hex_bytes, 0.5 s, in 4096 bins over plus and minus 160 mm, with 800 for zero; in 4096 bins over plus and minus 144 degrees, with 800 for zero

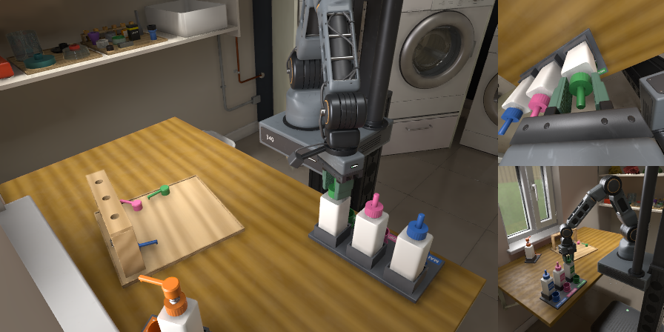R 173 485 633, 1 100 0, -39 0 92, 35. Base. Camera 647, -3 55 84, 100 5 0

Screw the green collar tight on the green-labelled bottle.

7F97FC8018017FE8F6B5B800800800
